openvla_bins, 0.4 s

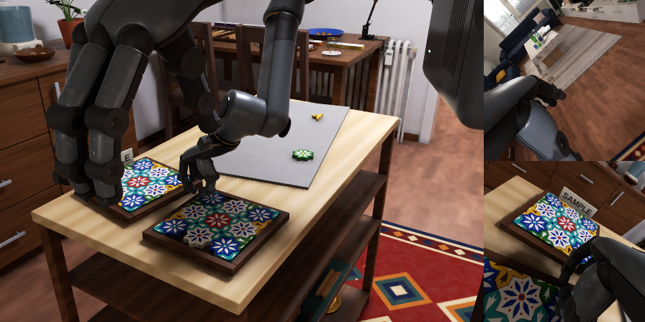R -93 68 942, -2 94 35, -73 -25 64, 0, tips 17 34 108, 24 53 110, 6 45 63, -14 43 56. L -65 -14 314, 1 90 43, 63 -34 69, 96, tips 17 13 122, 29 -106 123, 6 -107 125, -18 -107 121. Base. Camera 1285, -1 -90 -44

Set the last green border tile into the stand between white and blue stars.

144 96 161 130 150 137 40 128 120 128 129 138 127 128 126 134 128 126 134 128 128 128 128 128 128 255 128 128 128 128 128 128 128 128 128 128 128 128 128 128 128
